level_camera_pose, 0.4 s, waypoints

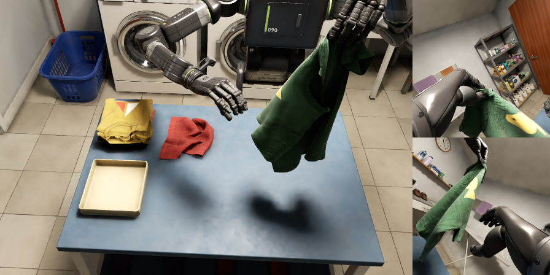R 90 708 764, 56 57 -60, 39 -82 -42, 63, tips 15 8 124, 21 86 126, 4 85 125, -12 86 122, -28 88 109. L 292 446 729, -45 77 -44, 34 61 71, 0, tips 15 -49 123, 23 -55 127, 3 -49 126, -13 -48 122, -28 -48 109. Base. Camera 1034, 1 73 69, 100 -2 0
R522677441556557440539418458063t500500500i500500500m500500500r500500500l500500500 L573611432455577456534561571000t500500500i500500500m500500500r500500500l500500500 B500500500

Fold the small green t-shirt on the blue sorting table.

R518680447557557441540418459062m500501500 L569609433466580450531559574000t506460473i495531483m503514492
